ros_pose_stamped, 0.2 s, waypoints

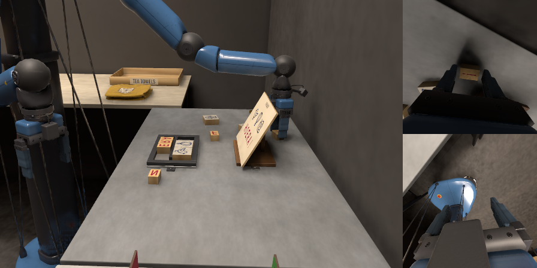R 255 -240 62, 0 0 -100, 0 -100 0, 94. L 628 400 27, 0 0 -100, 68 -73 0, 58. Base. Camera 984 -697 439, -49 80 -35, 85 52 1
right_pose: {position: {x: 0.2549, y: -0.2400, z: 0.0623}, orientation: {x: 1.000, y: 0.000, z: 0.000, w: 0.000}}
right_gripper: {position: 0.0940}
left_pose: {position: {x: 0.6282, y: 0.4004, z: 0.0268}, orientation: {x: -0.930, y: -0.368, z: -0.002, w: 0.000}}
left_gripper: {position: 0.0583}
base: {forward: 0.0000, left: 0.0000, turn_left: 0.000}

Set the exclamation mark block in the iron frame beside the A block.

right_pose: {position: {x: 0.2548, y: -0.2400, z: 0.0623}, orientation: {x: 1.000, y: 0.000, z: 0.000, w: 0.000}}
left_pose: {position: {x: 0.6284, y: 0.4004, z: 0.0274}, orientation: {x: -0.930, y: -0.368, z: -0.002, w: 0.000}}
left_gripper: {position: 0.0302}
